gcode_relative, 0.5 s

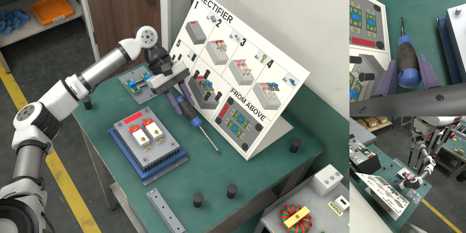R 703 311 75, 26 -64 -72, -96 -26 -12, 34. Base. Camera 429 -288 906, 23 55 -80, 93 -38 0

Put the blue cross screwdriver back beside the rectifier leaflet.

G91 G1 X1.7 Y11.7 Z-47.0 A-0.6 B-0.2 C0.0 S30.8
